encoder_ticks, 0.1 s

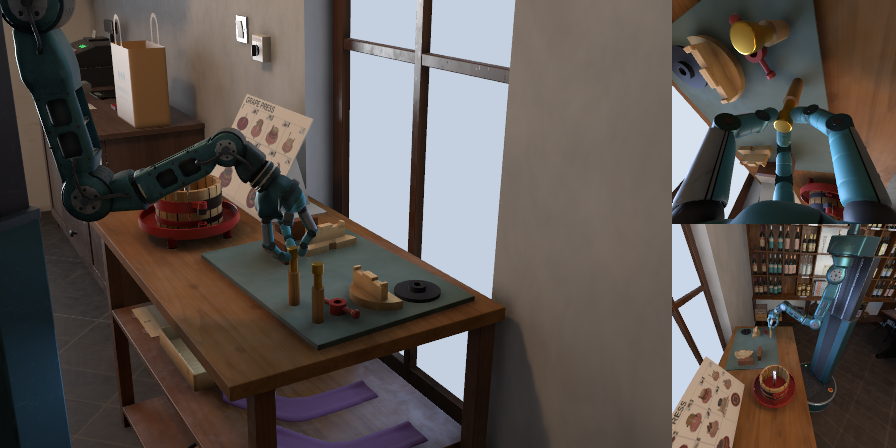R joints 57 3 112 -6 -66 -154, 324 -342 129, 27 -8 -96, -21 97 -14, 17, tips 0 -16 152, 15 9 152, -14 8 152. Torso joints 724. Base. Camera -836 -1065 678, 83 45 -34, 48 -88 0
2692,2083,3326,1980,1298,291,17,0,-16,152,15,9,152,-14,8,152,724,0,0,2048

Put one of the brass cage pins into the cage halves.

2692,2099,3373,1983,1236,284,2,0,-6,148,2,1,145,-1,0,145,725,0,0,2048
